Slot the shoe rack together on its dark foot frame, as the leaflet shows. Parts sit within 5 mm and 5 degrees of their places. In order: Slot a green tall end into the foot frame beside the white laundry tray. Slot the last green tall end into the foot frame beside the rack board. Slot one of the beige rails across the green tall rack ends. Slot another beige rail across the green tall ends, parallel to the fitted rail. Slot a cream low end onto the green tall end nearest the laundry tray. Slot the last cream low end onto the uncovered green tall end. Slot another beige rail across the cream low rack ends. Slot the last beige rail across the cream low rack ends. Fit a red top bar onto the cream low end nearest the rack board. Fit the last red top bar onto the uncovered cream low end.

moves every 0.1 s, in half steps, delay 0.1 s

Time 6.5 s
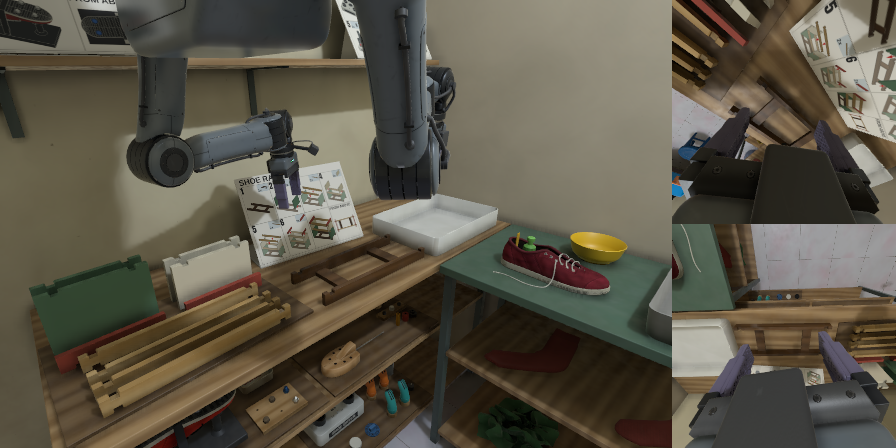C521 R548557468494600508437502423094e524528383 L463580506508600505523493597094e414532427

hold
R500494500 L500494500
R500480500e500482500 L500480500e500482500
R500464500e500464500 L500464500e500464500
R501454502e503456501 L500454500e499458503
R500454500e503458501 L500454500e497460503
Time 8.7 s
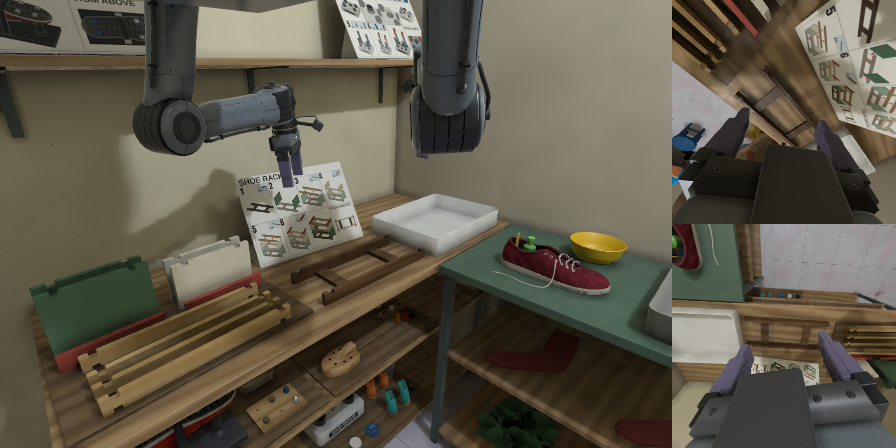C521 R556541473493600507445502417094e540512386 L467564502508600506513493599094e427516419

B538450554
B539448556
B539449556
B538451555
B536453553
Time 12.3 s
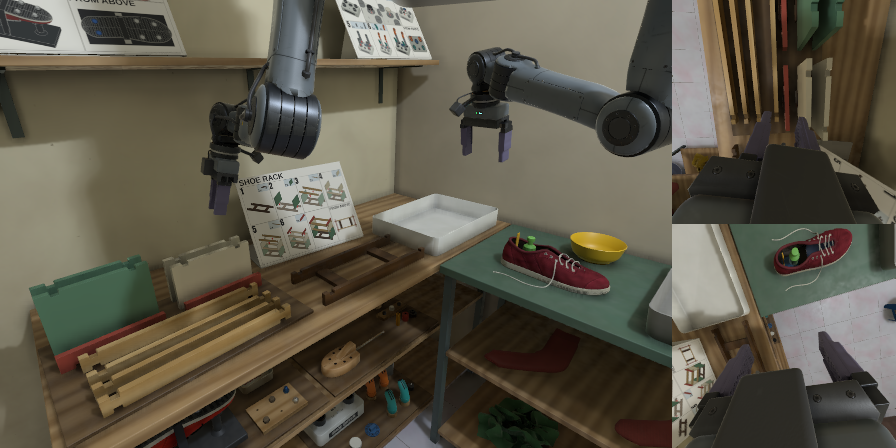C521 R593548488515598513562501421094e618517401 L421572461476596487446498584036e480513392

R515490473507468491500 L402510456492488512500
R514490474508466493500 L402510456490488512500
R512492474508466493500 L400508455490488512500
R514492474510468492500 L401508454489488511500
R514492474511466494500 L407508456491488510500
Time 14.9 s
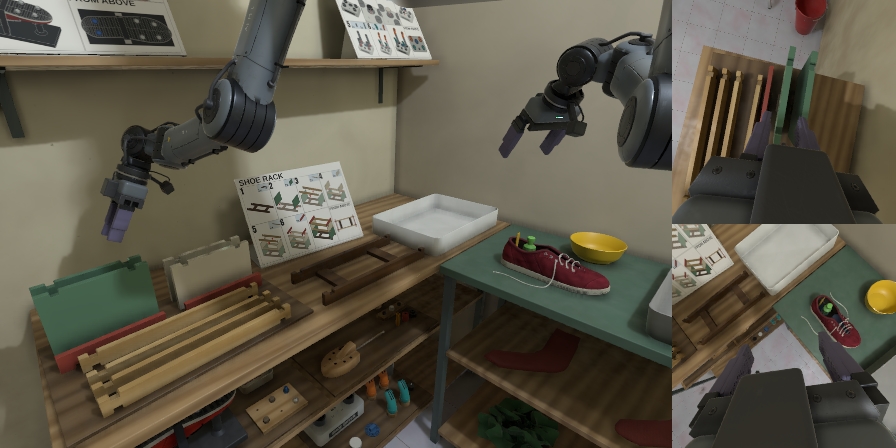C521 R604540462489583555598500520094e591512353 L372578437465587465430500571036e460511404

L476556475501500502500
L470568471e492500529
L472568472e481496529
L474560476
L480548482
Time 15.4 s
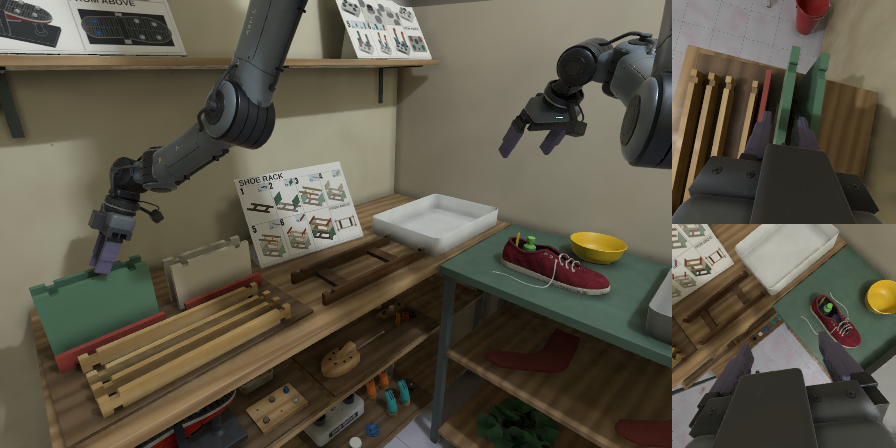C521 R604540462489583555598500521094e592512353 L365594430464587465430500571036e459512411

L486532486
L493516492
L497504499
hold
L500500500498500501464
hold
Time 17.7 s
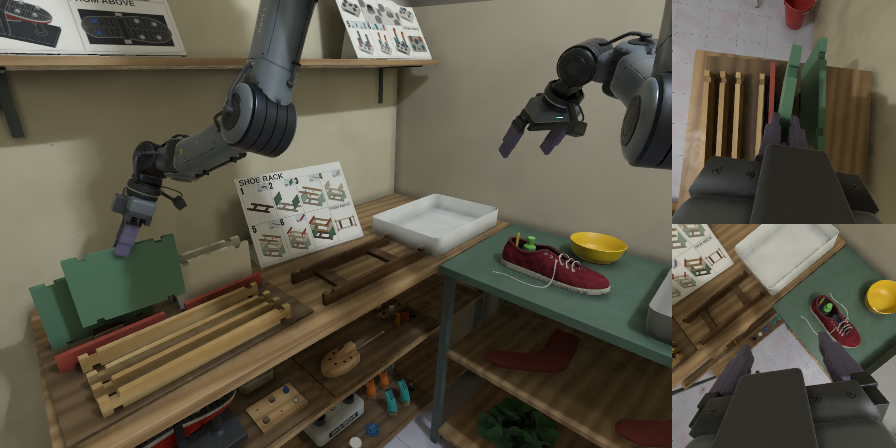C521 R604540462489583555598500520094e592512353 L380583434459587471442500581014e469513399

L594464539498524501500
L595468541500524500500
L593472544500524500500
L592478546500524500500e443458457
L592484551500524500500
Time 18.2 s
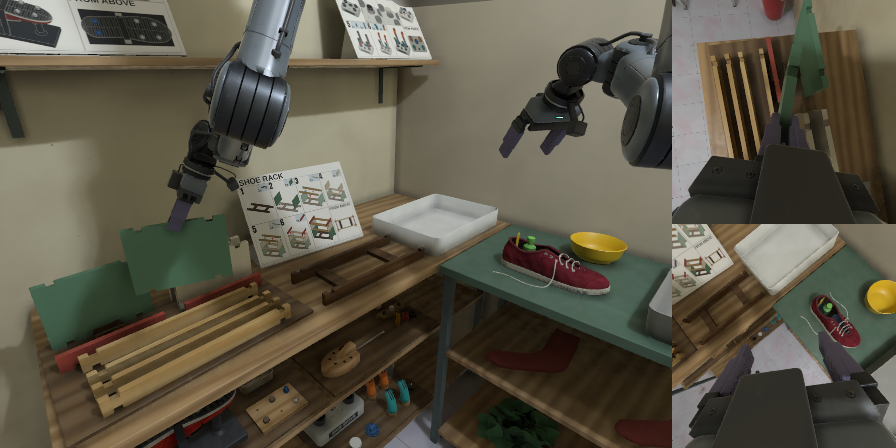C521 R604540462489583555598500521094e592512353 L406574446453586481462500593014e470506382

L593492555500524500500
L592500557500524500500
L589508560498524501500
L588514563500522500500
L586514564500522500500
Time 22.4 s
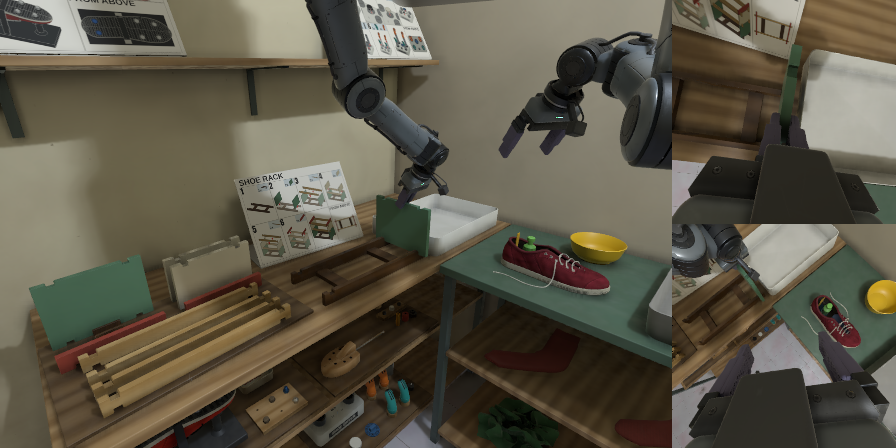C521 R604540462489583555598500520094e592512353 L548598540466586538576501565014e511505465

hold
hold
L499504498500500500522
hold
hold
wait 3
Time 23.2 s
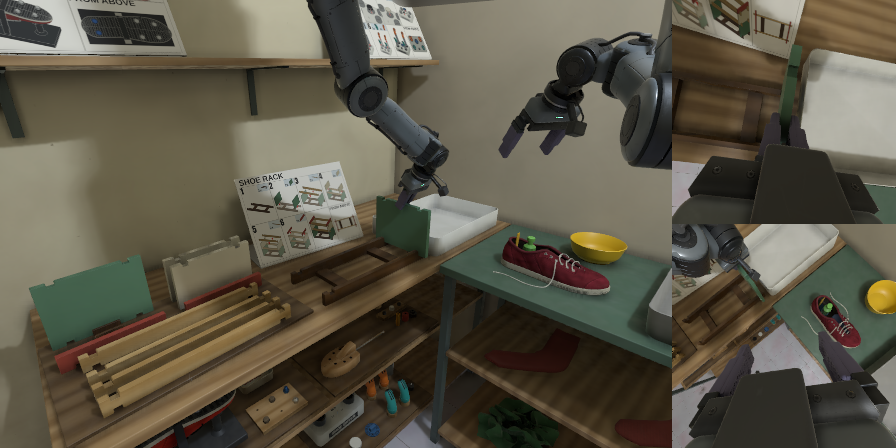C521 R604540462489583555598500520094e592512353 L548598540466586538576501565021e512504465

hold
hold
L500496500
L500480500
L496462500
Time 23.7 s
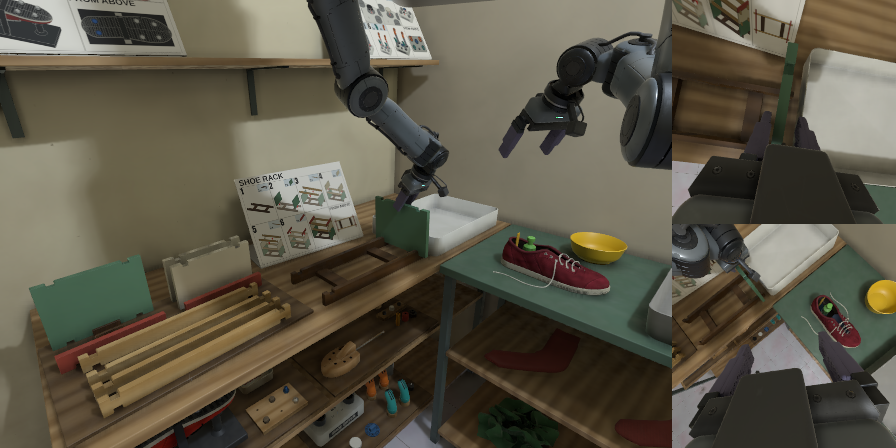C521 R604540462489583555598500520094e592512353 L548598540466586538576501565036e512504465

L478456491500494500500e437514498
L456458480500490500500
L432464468500484500500
L416470459500478500500
L407476456501476502500
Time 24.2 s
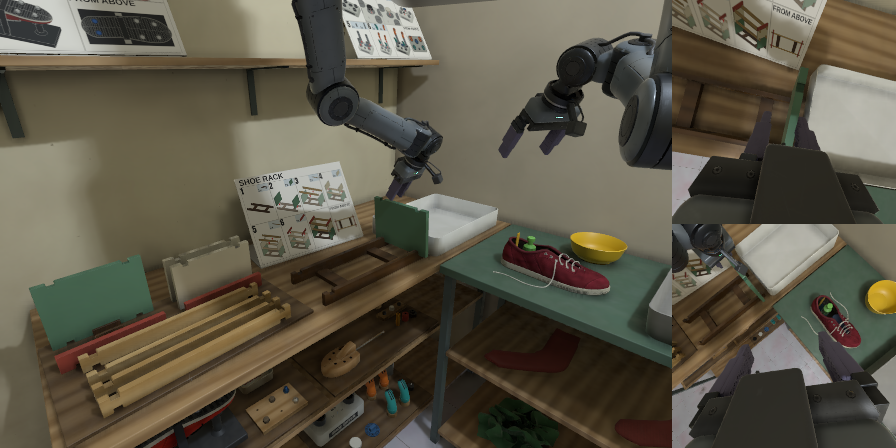C521 R604540462489583555598500521094e591512353 L540587535464586536571500570036e494509462

L405480457501476502500
L402484456500476500500
L401486454500476500500
L403488453500476500500
L406490454500476500500
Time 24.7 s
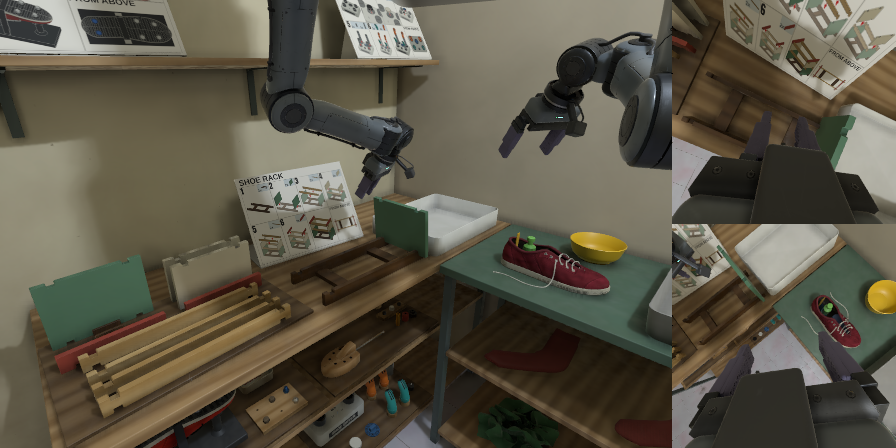C521 R604540462489583555598500521094e591512353 L513581523457586527553500585036e470510454

L404490455499476503500
L404492455499476503500
L404492455500476500500
L403494453500476500500
L405494452501476502500
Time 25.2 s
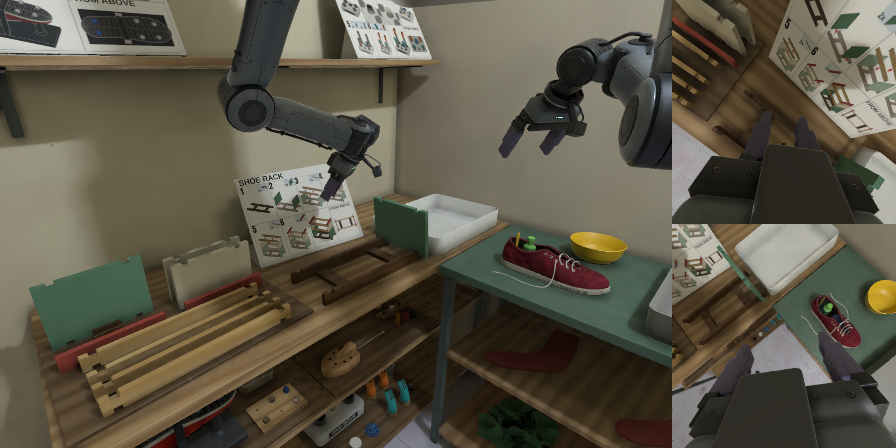C521 R604540462489583555598500521094e591512353 L487579510452586517532500595036e453507441

L406494454501476502500
L404496455498476501500
L405496452498476501500
L408496454501476502500
L406496454501476502500
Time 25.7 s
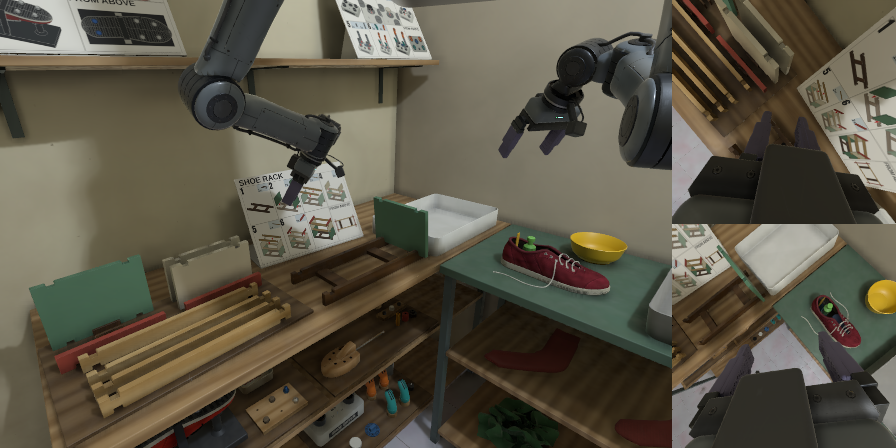C521 R604540462489583555598500521094e591512353 L460577496450586505510500600036e443504424

L406498454500476500500
L408500454500476500500
L408500454501476502500
L408500454501476502500
L406502454501476502500
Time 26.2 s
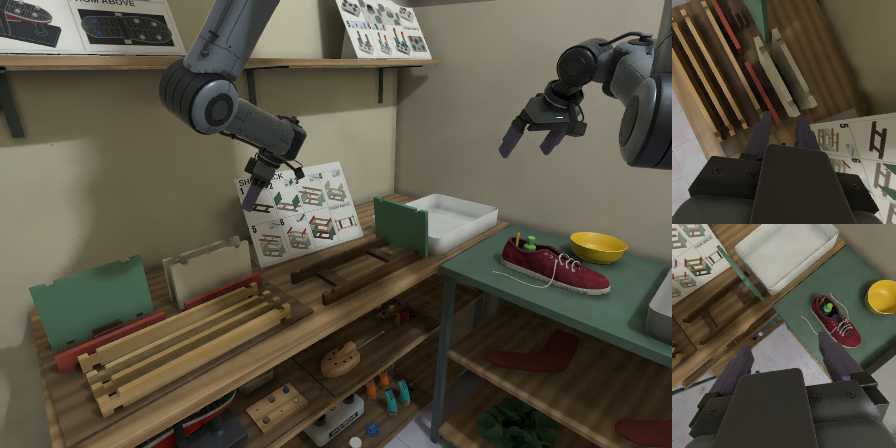C521 R604540462489583555598500521094e591512353 L434576483450586493486500599036e445504406

L408504454500478500500
L408504454498478501500
L408504455499476503500
L407500456501476502500
L408500455501476502500
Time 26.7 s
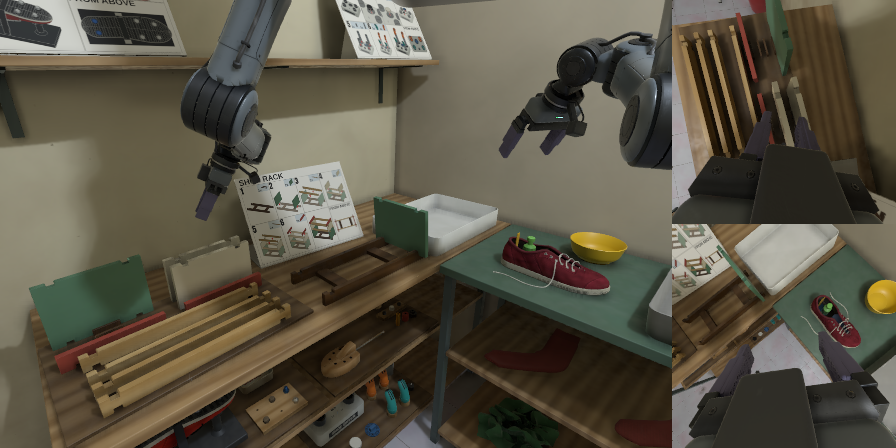C521 R604540462489583555598500521094e591512353 L407577469452586481464500593036e456508399

L408500455500476500500
L409498457500476500500e500506523
L408498455501476502500
L408498455501478502500
L415498462500480500500
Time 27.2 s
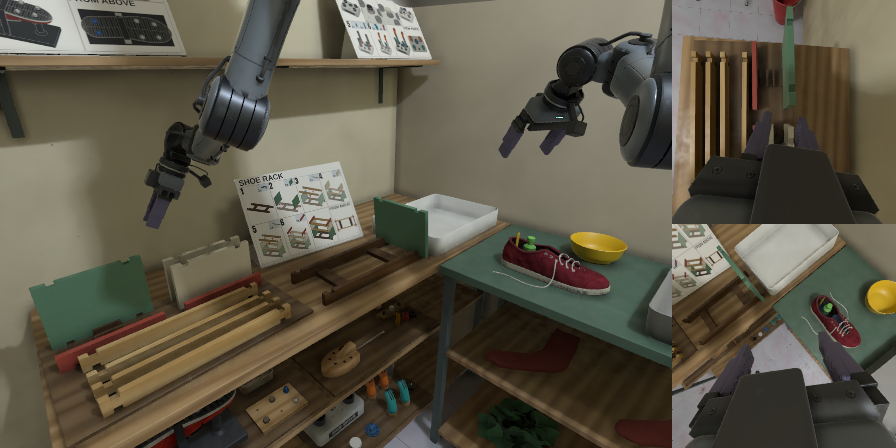C521 R604540462489583555598500521094e592512353 L381577456458586471443500582036e458510405

L425498466500480500500
L443498474501484502500
L464500484501492502500
L484500491500496500500
L493498498
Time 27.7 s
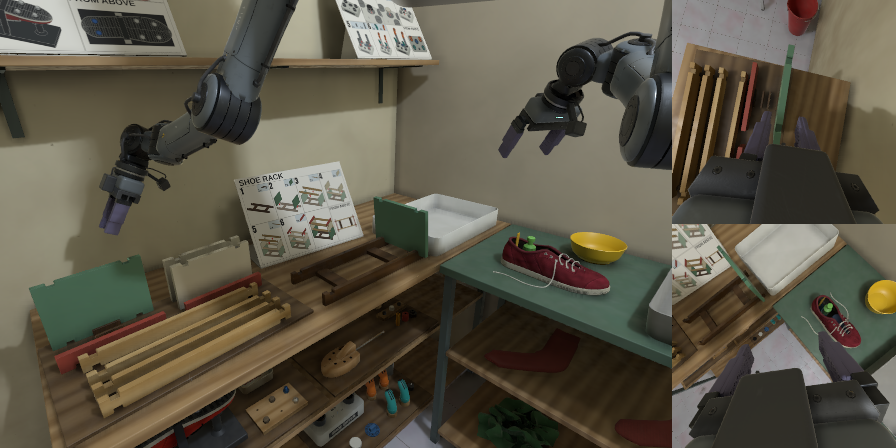C521 R604540462489583555598500521094e592512353 L364577447463586465431499572036e453509414

hold
hold
hold
hold
L492520490
L484542480
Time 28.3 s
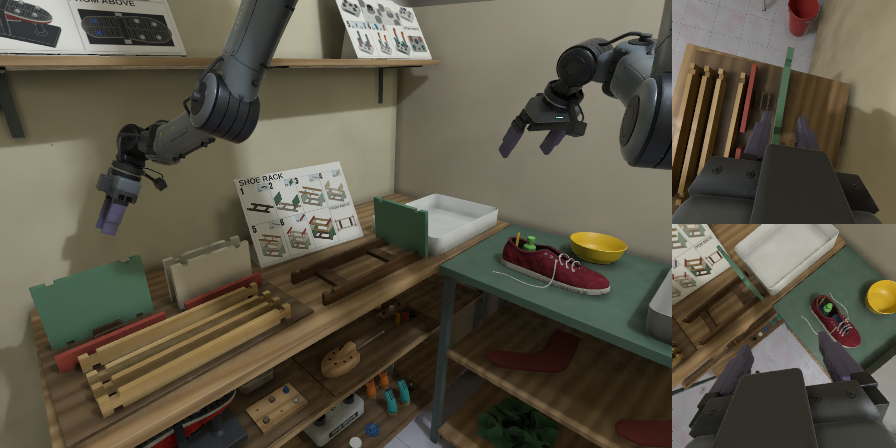C521 R604540462489583555598500520094e592512353 L363577447463586464430500571036e452509414

L477558472
L474568469498500501500
L472568470
L474558476
L480544480
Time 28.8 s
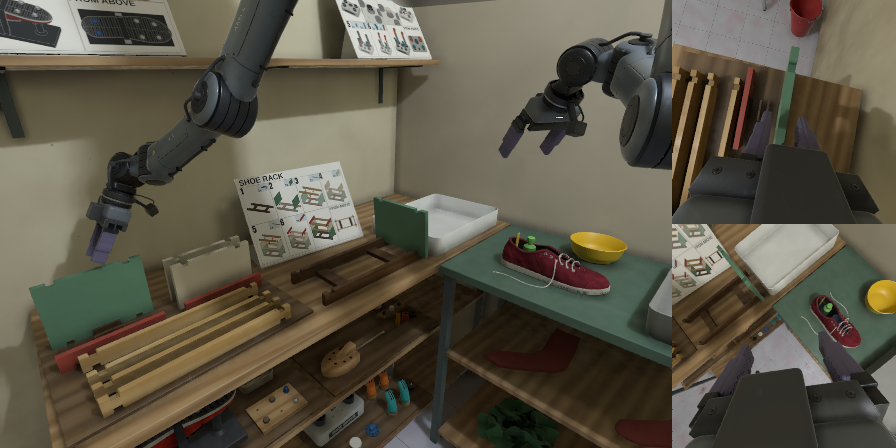C521 R604540462489583555598500521094e592512353 L357593439463585463430501571036e449508423

L486532486
L493518494
hold
hold
L499500498500500500464
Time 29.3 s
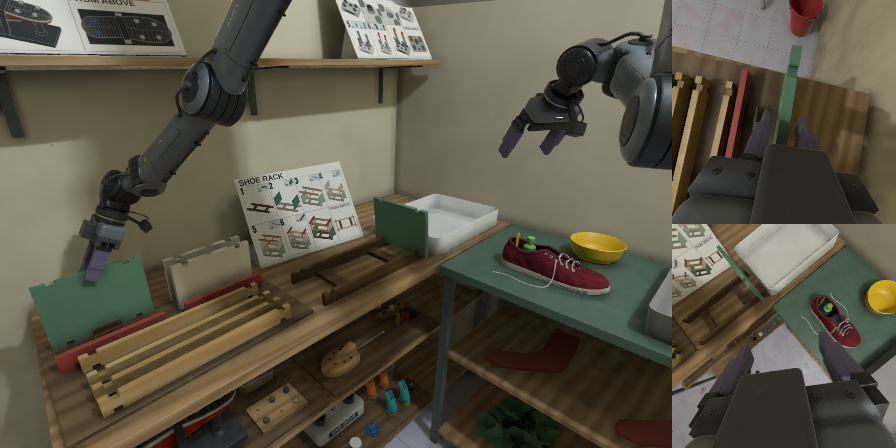C521 R604540462489583555598500520094e592512353 L353600436463585464430500571036e443504429

L499500498
hold
hold
hold
hold
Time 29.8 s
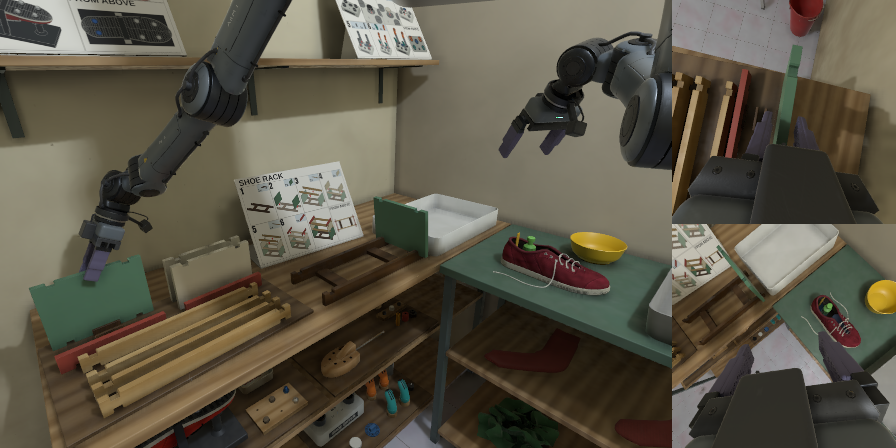C521 R604540462489583555598500520094e592512353 L353600436463585464430500571026e443504429

hold
hold
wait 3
Le497500486
hold
L500488500e501502474
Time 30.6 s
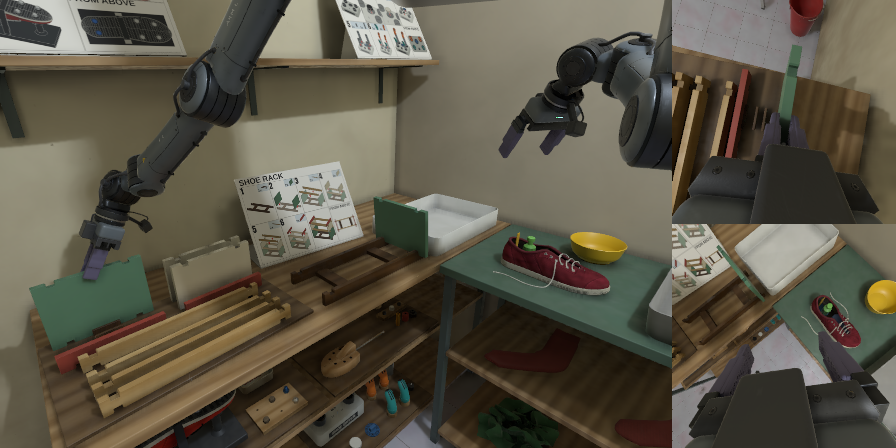C521 R604540462489583555598500521094e591512353 L353600436463585464430500571014e443504428

L500470500
L503458497500502500500
L512460498500506500500
L532466494500514500500
L554468490500522500500
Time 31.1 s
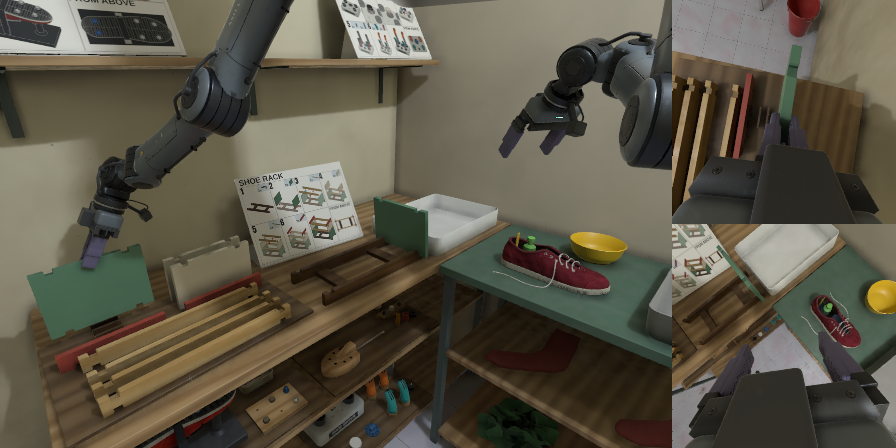C521 R604540462489583555598500520094e592512353 L356592436462586465433500574014e447507417

L573468485500528500500
L585466487499534503500
L588468490499536503500
L591472491500536500500e568484408
L590474496500536500500e562476415
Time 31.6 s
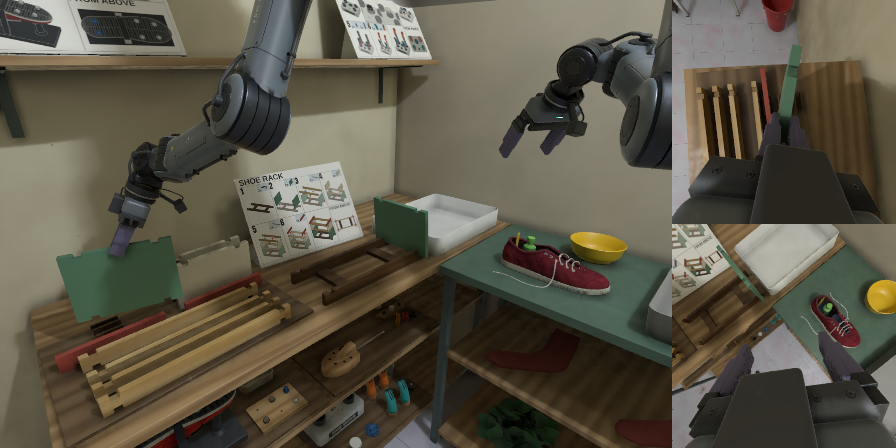C521 R604540462489583555598500520094e592512353 L378583433453585478458500591014e468510391

L592476500500536500500e556470421
L593478510500536500500e543464428
L594482518500536500500e531460435
L597486530500536500500e514460446
L595492543500536500500e493466460
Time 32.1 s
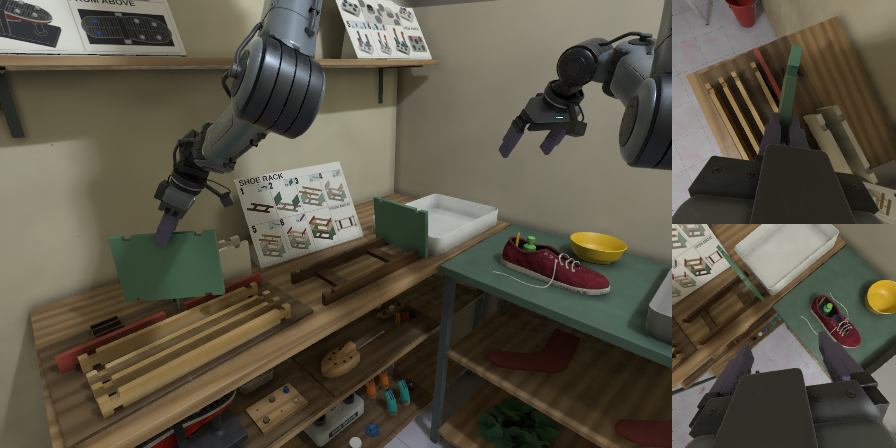C521 R604540462489583555598500520094e591512353 L404577435448585495491500600014e482501370

L593498553500534500500e483478478
L588502559500530500500e487494499
L589506560499530498500e486504508
L591512560499532498500
L590516556500534500500
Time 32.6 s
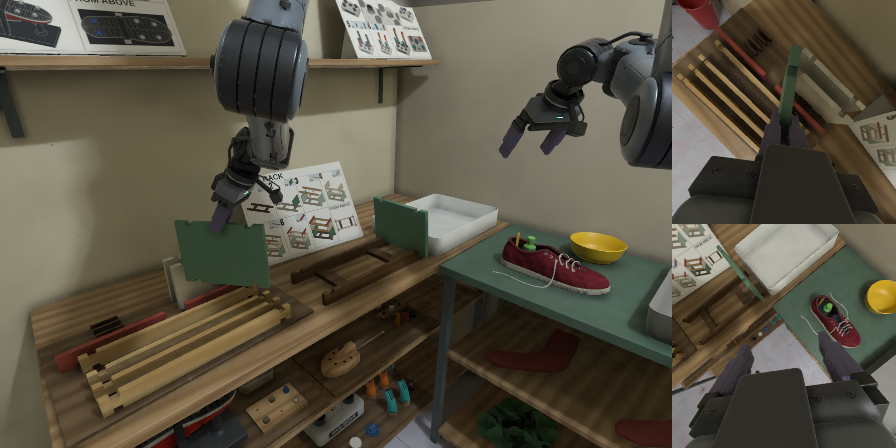C521 R604540462489583555598500521094e592512353 L430578450450586511523501597014e479496365

L591520555500534500500
L591520555500534500500
L591520555502534499500
L591522553499534498500
L591522553499534498500e503524535
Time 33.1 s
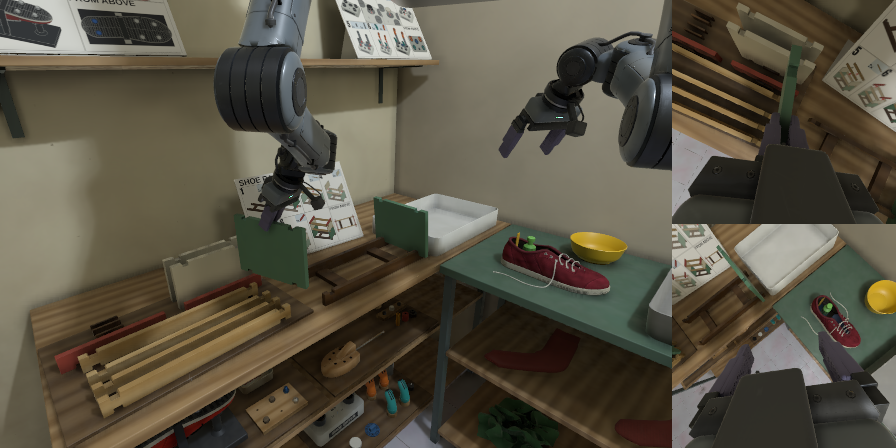C521 R604540462489583555598500520094e591512353 L455583466456585528553500585014e477501371

L588524552500532500500e503524535
L581524544500528500500e506522534
L565522535500524500500
L543520524500516500500
L524514512499508498500
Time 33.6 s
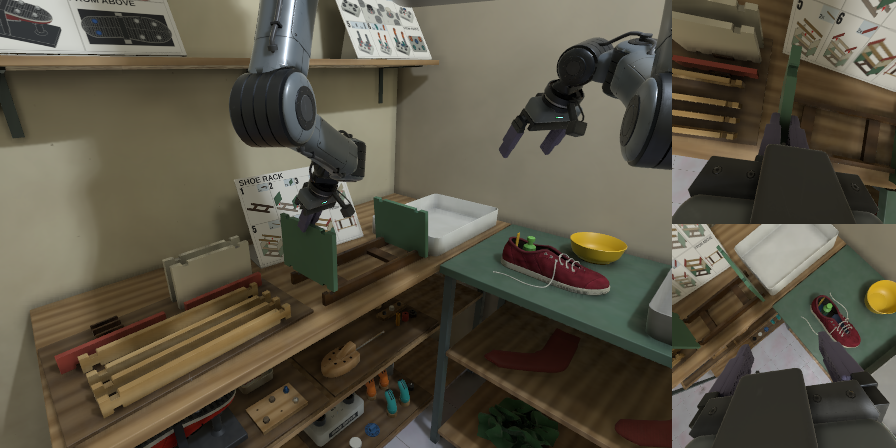C521 R604540462489583555598500520094e592512353 L477590478465585538574501567014e479507381

L510506505
L503500501502502499500
L500498500
hold
hold
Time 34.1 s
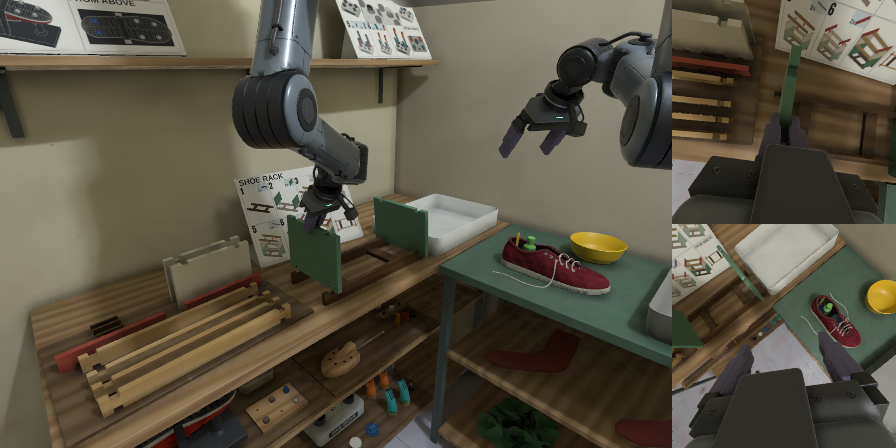C521 R604540462489583555598500521094e592512353 L479592479466586539576500565014e479508382

L498508501
L497518503499498503500
L499520503
L500520500500500500500
L497520499
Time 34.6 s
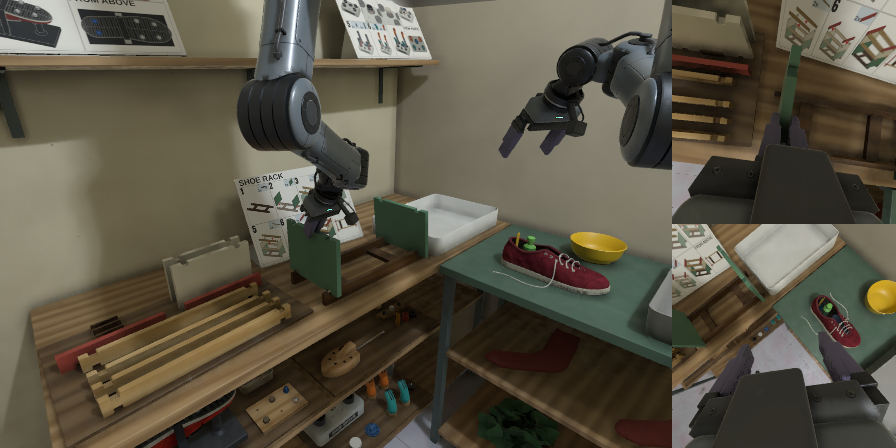C521 R604540462489583555598500520094e592512353 L478596480465585539575501566014e480509384

L500516500
L500510500
hold
hold
L500504500500500500522
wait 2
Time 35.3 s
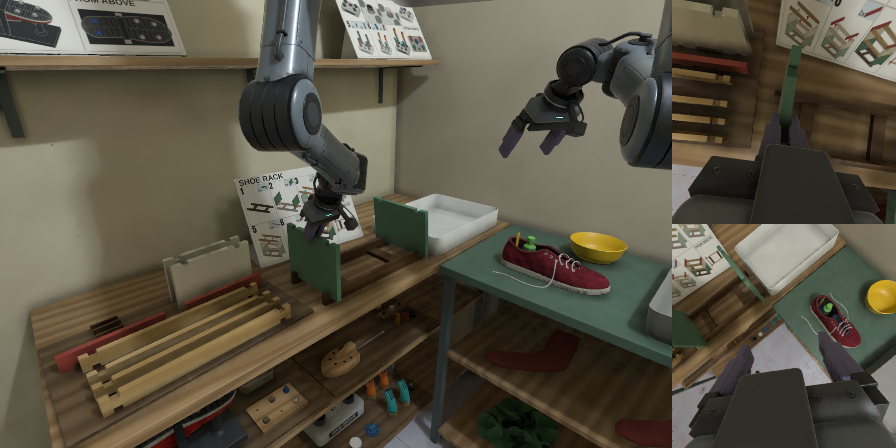C521 R604540462489583555598500520094e592512353 L478598480465585539576501566014e480510384

hold
hold
L499500498
Le479500506
L500500500e446498520
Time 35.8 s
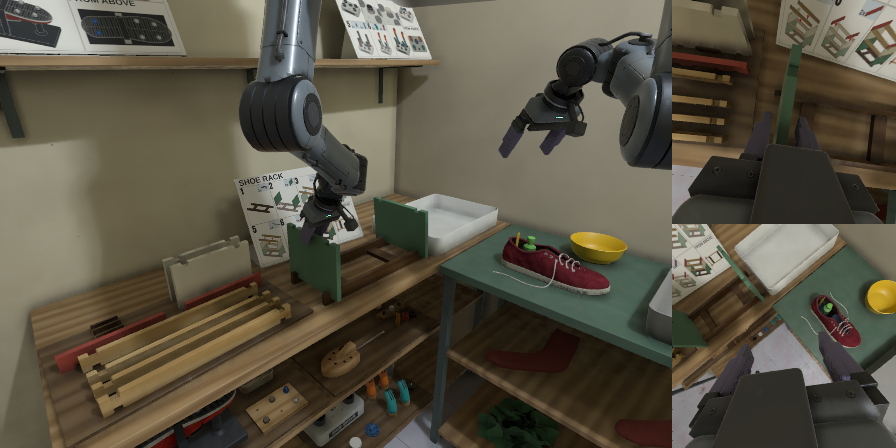C521 R604540462489583555598500520094e592512353 L478599480465585539576501566036e480510385

Le427496532
Le425496539
Le428494542
Le432490547
Le436488552
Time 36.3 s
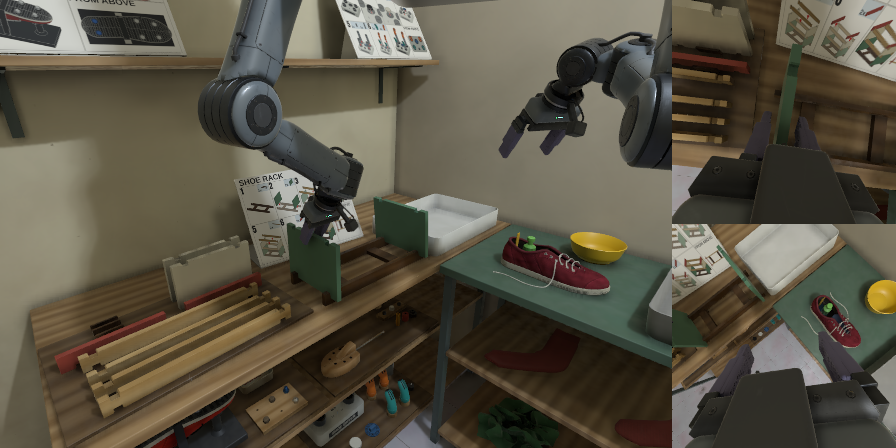C521 R604540462489583555598500521094e591512353 L478599480465585539576501566036e462509393

Le441488554
Le446486556
Le453484556
Le457484557
Le462482557
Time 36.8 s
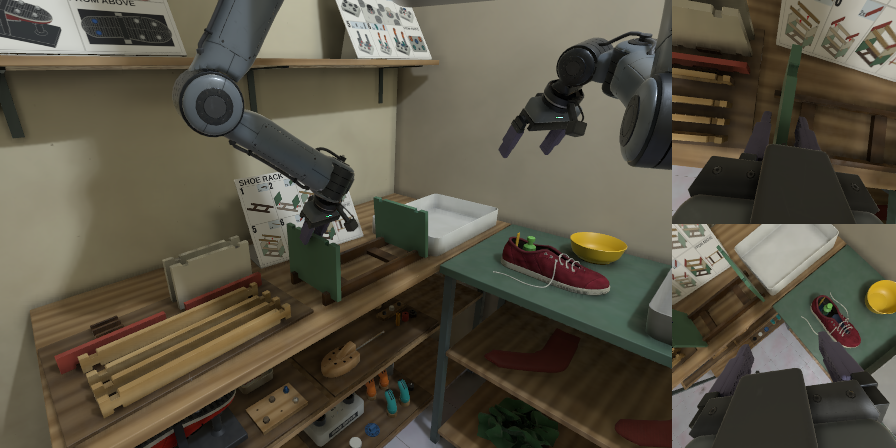C521 R604540462489583555598500520094e592512353 L478599480465585539575501566036e447505408

Le466480558
Le472480556
Le476482554
Le479480551
Le482480549
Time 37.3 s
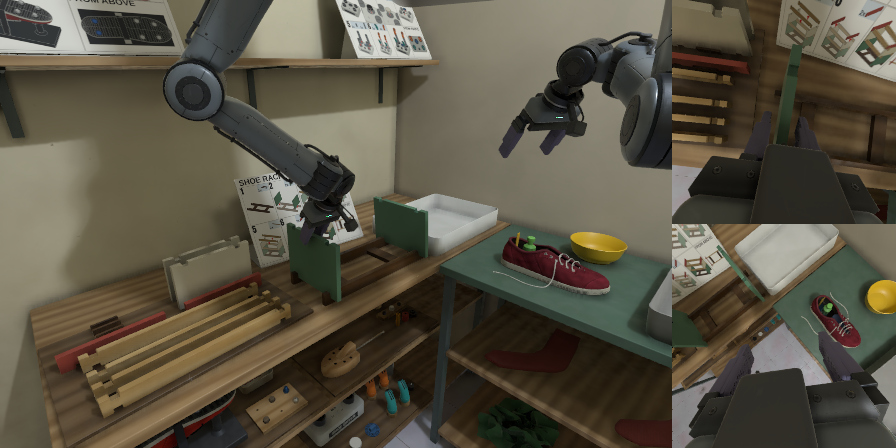C521 R604540462489583555598500521094e591512353 L478599480465585539575501566036e437500424

Le486480548
Le489482545
L500498500e490482540
L500482500e487480528
L499464498
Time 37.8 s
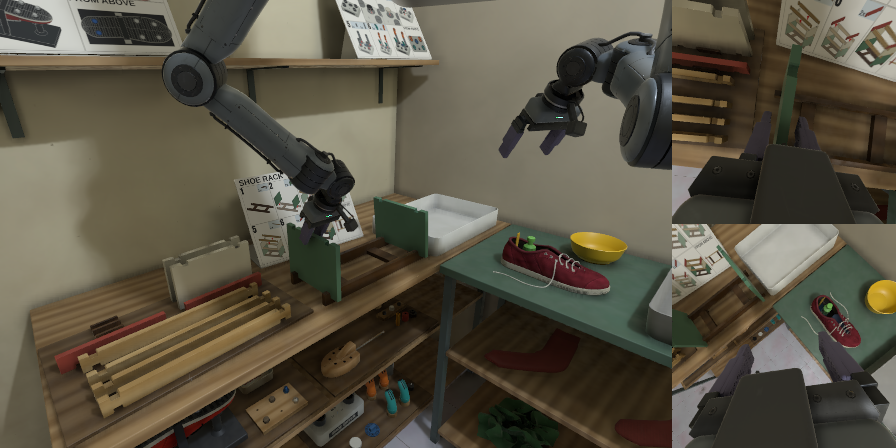C521 R604540462489583555598500521094e591512353 L478599480465585539576501566036e433494438

L496464491500492500500
L492470484500482500500
L489472476497474499500
L482472470497468499500
L481474467499466498500
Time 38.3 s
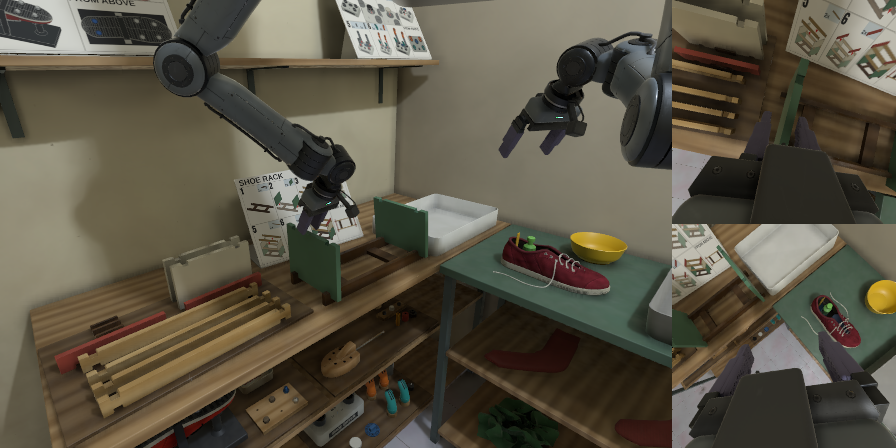C521 R604540462489583555598500521094e592512353 L477589477461586534567501574036e430491437

L482478468499464498500
L478482465500464500500
L478486464500464500500
L478488464499464498500
L476494460499466498500
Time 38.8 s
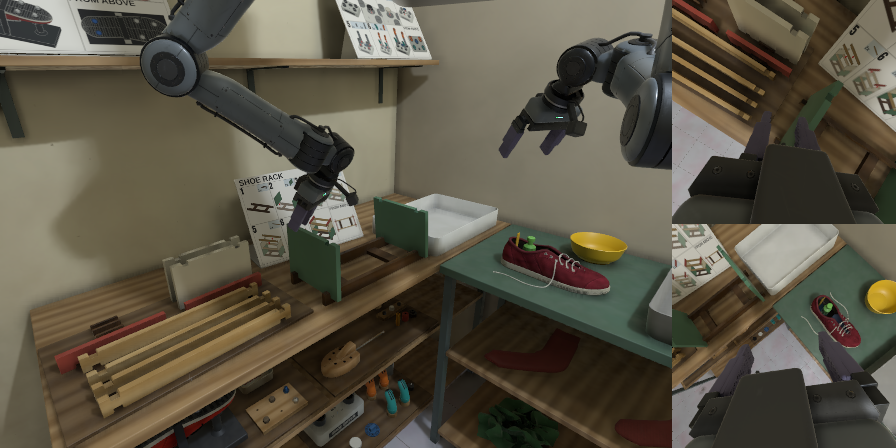C521 R604540462489583555598500521094e592512353 L471584467453586519538500593036e428490428

L474502459499466498500
L472506459499464498500
L470514454499464498500
L467520453500464500500
L463528448500466500500
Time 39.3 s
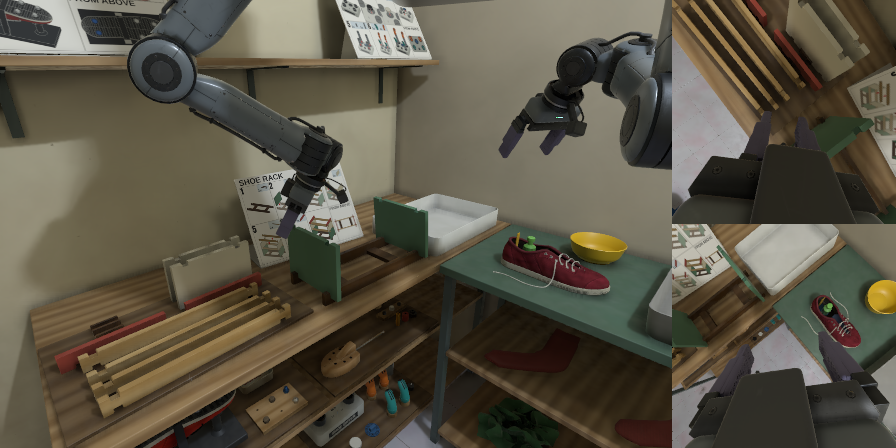C521 R604540462489583555598500521094e592512353 L464584455452588501504501600036e431493410

L461536446502466499500e552510395
L457544443502464499500e572512390
L457546442502464499500e590514398
L457542442501466497500e595512413
L455538442501466497500
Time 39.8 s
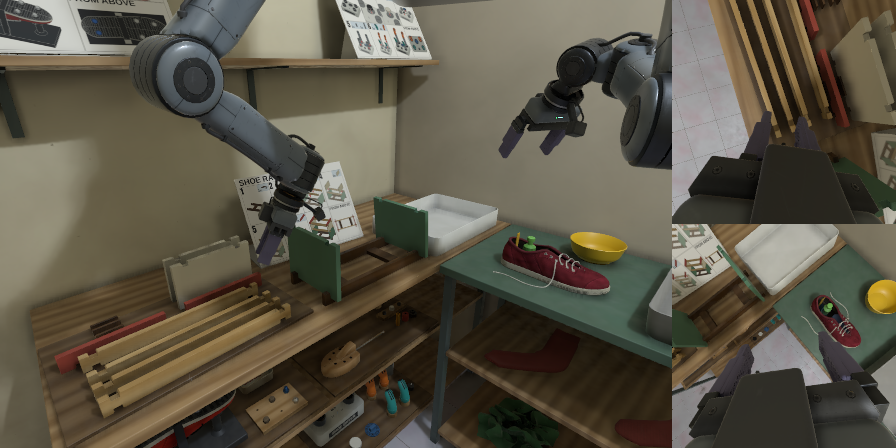C521 R604540462489583555598500520094e592512353 L452595439456588486469500595036e449496382

L454534445502464499500
L458530445502466499500
L461526448502468499500
L463522454502470499500
L472516466502478499500
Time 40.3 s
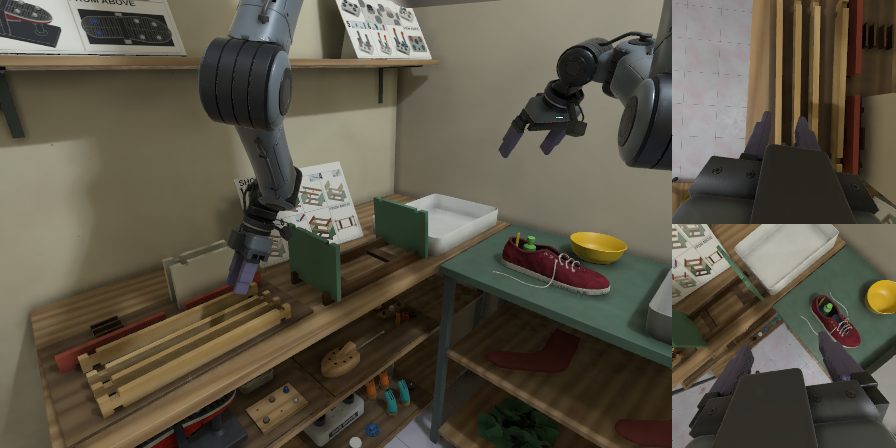C521 R604540462489583555598500520094e591512353 L440604423464589473440500580036e475500370

L483512477500486500500
L491506488500492500500
L497502497
hold
hold
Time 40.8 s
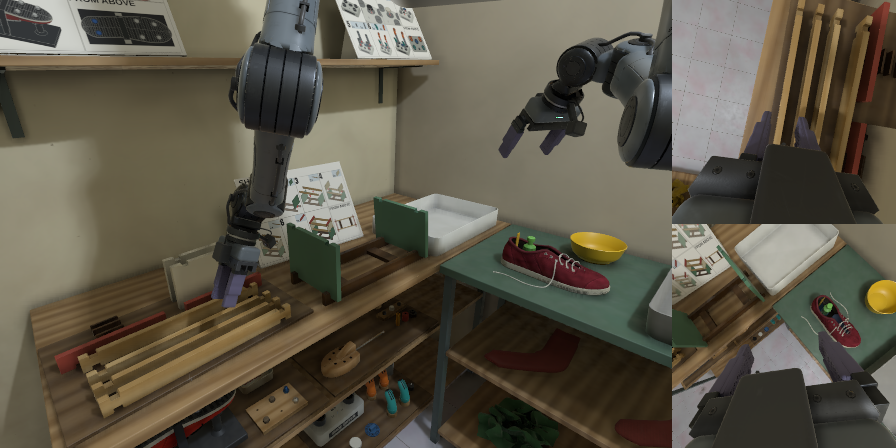C521 R604540462489583555598500520094e591512353 L436607417469590469430500571036e483502371

hold
hold
L492520495
L484544487e500512517
L480562480e497518527
L474570478e496522536
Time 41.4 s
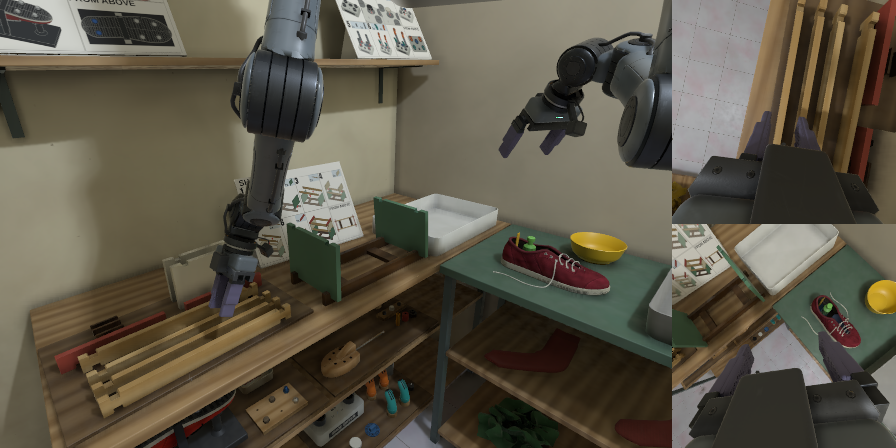C521 R604540462489583555598500520094e591512353 L434613415469590469430500571036e482503373

L477570479
L478562481502502499500
L483548483
L489534487
L493516494
